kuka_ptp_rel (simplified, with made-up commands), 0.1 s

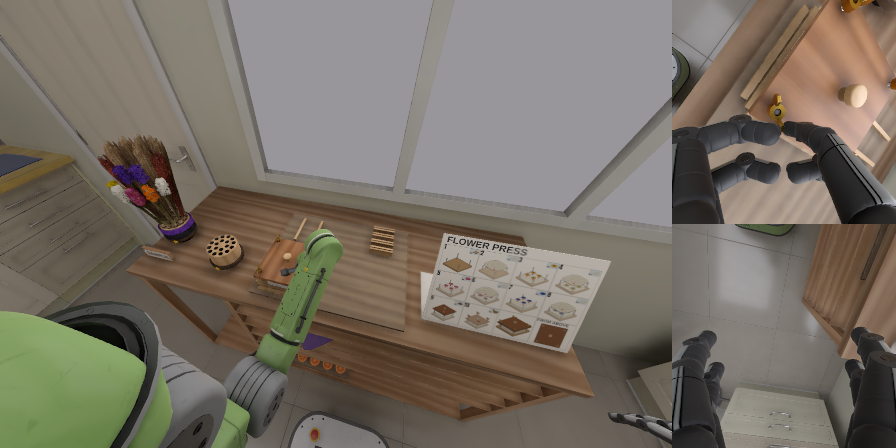R joints 66 -26 95 47 115 154 36, 237 -552 153, 0 0 -100, 98 22 0, 126, tips 18 -74 147, 18 74 147, -18 74 147, -18 -74 147. L joints -10 -27 70 70 23 -132 -92, 487 230 104, 20 38 -91, 75 54 39, 1, tips -1 5 149, 18 -11 108, -18 -11 108, -18 11 109. Torso joints 761. Base. Camera 112 20 752, 69 18 -70, 25 -97 0

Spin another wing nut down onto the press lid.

L: PTP_REL {A1 -0.46, A2 -1.18, A3 0.41, A4 0.78, A5 0.12, A6 -0.31, A7 0.60}
L: GRIP(0.0)
